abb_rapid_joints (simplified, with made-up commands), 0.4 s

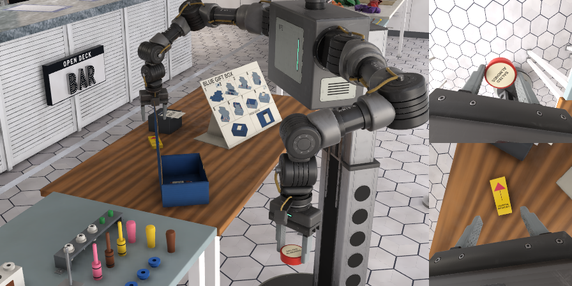R joints 91 57 -124 86 -63 -7 30, 478 -551 131, 0 -20 -98, -100 2 0, 75. L joints 95 84 -110 97 -75 -1 -46, 366 613 198, 0 0 -100, 52 -85 0, 57. Torso joints 844. Base. Camera 832 1615 924, -25 -89 -39, -96 27 -1
T_ROB_R: MoveAbsJ [91.0,57.5,-123.8,85.9,-63.0,-7.3,30.2], v10, fine, tool0;
T_ROB_R: g_MoveTo 74.6;
T_ROB_L: MoveAbsJ [95.2,83.9,-110.2,96.6,-74.9,-1.0,-46.3], v10, fine, tool0;
T_ROB_L: g_MoveTo 56.5;
Set_torso [843.6];
Set_base [0.0,0.0,0.0];

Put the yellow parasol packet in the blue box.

T_ROB_R: MoveAbsJ [80.7,54.1,-123.8,76.6,-53.8,-7.4,26.0], v200, fine, tool0;
T_ROB_L: MoveAbsJ [95.2,83.9,-110.2,96.4,-74.8,-1.0,-46.4], v10, fine, tool0;
T_ROB_L: g_MoveTo 53.7;
